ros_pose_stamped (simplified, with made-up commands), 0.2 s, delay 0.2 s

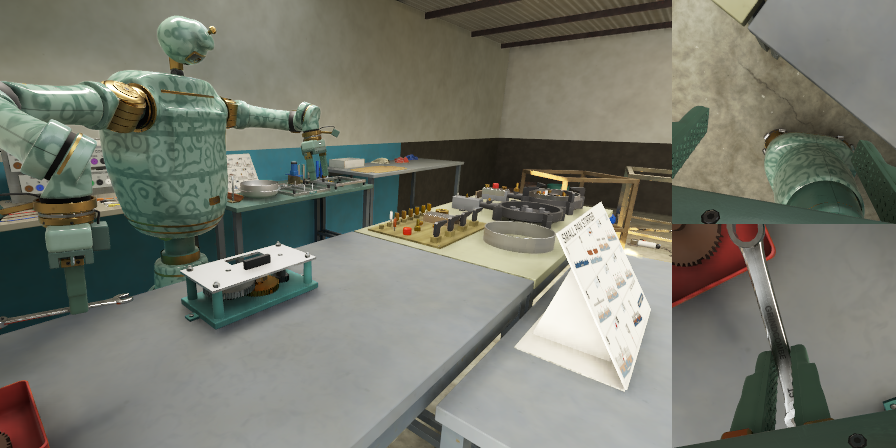R 341 -660 146, -3 -3 -100, -75 66 0, 12. L 434 229 221, 20 -1 -98, -8 -100 0, 110. Base. Camera 821 -1039 399, -24 93 -26, 97 25 1
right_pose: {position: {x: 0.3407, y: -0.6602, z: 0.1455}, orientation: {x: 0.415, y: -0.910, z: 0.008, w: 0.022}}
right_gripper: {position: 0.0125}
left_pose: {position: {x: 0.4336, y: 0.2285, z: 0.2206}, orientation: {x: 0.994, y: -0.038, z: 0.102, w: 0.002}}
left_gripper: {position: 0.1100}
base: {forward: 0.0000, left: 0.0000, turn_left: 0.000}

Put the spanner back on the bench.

right_pose: {position: {x: 0.3266, y: -0.6941, z: 0.1363}, orientation: {x: 0.374, y: -0.927, z: 0.009, w: 0.027}}
right_gripper: {position: 0.0004}
left_pose: {position: {x: 0.4336, y: 0.2286, z: 0.2205}, orientation: {x: 0.994, y: -0.038, z: 0.102, w: 0.002}}
